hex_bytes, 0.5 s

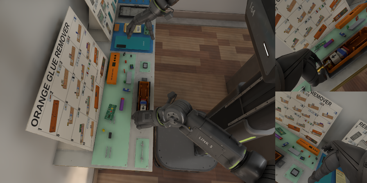R 25 543 524, -1 98 -21, -100 0 7, 81, tips 13 -10 103, 18 89 104, 3 90 105, -11 90 102, -24 88 86. L 31 671 209, -4 100 5, 100 5 -6, 3, tips 14 -27 90, 15 -48 91, 6 -38 53, -9 -36 47, -18 -35 43. Base. Camera 687, 2 89 45, 100 -2 0

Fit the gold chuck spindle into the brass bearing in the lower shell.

8007FB7FE80080080000080080080080080080080080080080080080080080080080A80F7FE7D87F580EFF3800800800800800800800800800800800800800800800800800800
